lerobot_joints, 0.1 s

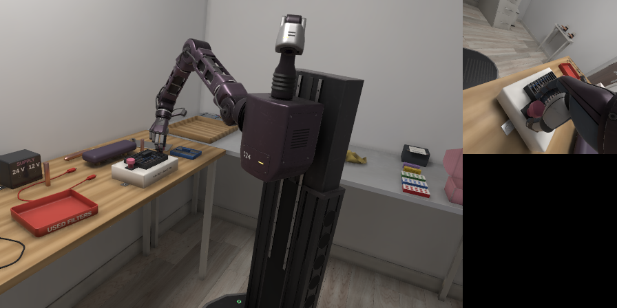R joints 0 124 -83 92 23 60 31, 162 -516 90, 0 0 -100, 67 74 0, 40, tips 13 13 105, 20 66 105, 5 65 105, -8 34 55, -18 33 50. Torso joints 613. Base. Camera 712 639 543, -58 -74 -34, -80 59 11
{"j1.pos": -0.2, "j2.pos": 124.2, "j3.pos": -82.6, "j4.pos": 92.5, "j5.pos": 23.5, "j6.pos": 60.5, "j7.pos": 30.8, "grip.pos": 50, "thumb_x.pos": 12.6, "thumb_y.pos": 12.8, "thumb_z.pos": 104.6, "index_x.pos": 20.0, "index_y.pos": 65.5, "index_z.pos": 105.3, "middle_x.pos": 5.4, "middle_y.pos": 65.5, "middle_z.pos": 105.1, "ring_x.pos": -7.9, "ring_y.pos": 33.8, "ring_z.pos": 55.5, "little_x.pos": -17.8, "little_y.pos": 33.1, "little_z.pos": 50.2, "t1.pos": 613.3, "forward.pos": 0.0, "left.pos": 0.0, "turn_left.pos": 0.0}

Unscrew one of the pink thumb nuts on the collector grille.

{"j1.pos": 7.0, "j2.pos": 128.4, "j3.pos": -90.4, "j4.pos": 103.6, "j5.pos": 41.6, "j6.pos": 45.9, "j7.pos": 36.5, "grip.pos": 50, "thumb_x.pos": 12.7, "thumb_y.pos": 12.1, "thumb_z.pos": 104.6, "index_x.pos": 19.7, "index_y.pos": 66.3, "index_z.pos": 105.7, "middle_x.pos": 5.4, "middle_y.pos": 65.3, "middle_z.pos": 105.0, "ring_x.pos": -8.0, "ring_y.pos": 33.8, "ring_z.pos": 55.5, "little_x.pos": -17.6, "little_y.pos": 33.2, "little_z.pos": 50.2, "t1.pos": 613.3, "forward.pos": -0.1, "left.pos": -0.1, "turn_left.pos": 0.0}
